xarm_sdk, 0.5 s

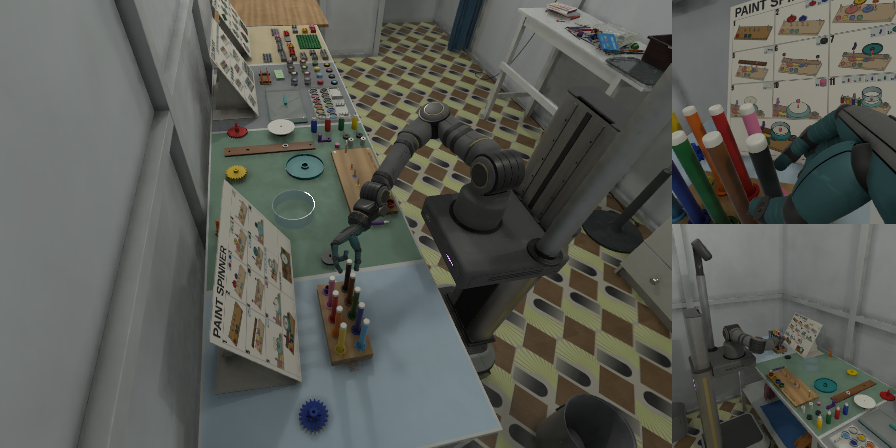R 460 108 117, 1 86 -51, 100 2 5, 17, tips 13 19 105, 13 60 105, 5 37 59. Base. Camera 631 604 858, -17 -65 -74, -98 20 5
arm.set_servo_cartesian([460.0, 107.6, 117.2, 174.3, -58.8, 96.1])
arm.set_gripper_position(175)
arm.move_thumb(13.5, 18.9, 104.6)
arm.move_index(13.0, 59.7, 105.4)
arm.move_middle(5.3, 36.7, 59.2)
base.move(0.0, 0.0, 0.0)

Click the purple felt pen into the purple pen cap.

arm.set_servo_cartesian([460.7, 107.5, 135.0, 174.4, -58.8, 96.1])
arm.set_gripper_position(176)
arm.move_thumb(12.6, 19.0, 104.5)
arm.move_index(13.0, 59.8, 104.9)
arm.move_middle(4.8, 36.6, 62.5)
base.move(0.1, 0.0, 0.0)
